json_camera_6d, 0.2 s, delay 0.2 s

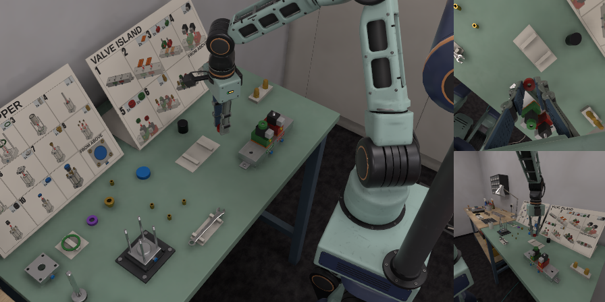R -15 -74 1377, -1 66 75, -45 -67 59, 24. Base. Camera 1115, 0 -66 -75
{"arm": {"position": [-0.015, -0.074, 1.377], "rotation": [-0.895, 0.327, -0.304, -0.446, -0.674, 0.588], "gripper": 0.024}, "base": [0.000, 0.000, 0.000]}

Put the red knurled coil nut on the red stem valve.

{"arm": {"position": [0.078, -0.117, 1.398], "rotation": [-0.206, 0.732, -0.649, -0.979, -0.155, 0.135], "gripper": 0.018}, "base": [0.000, 0.000, 0.000]}
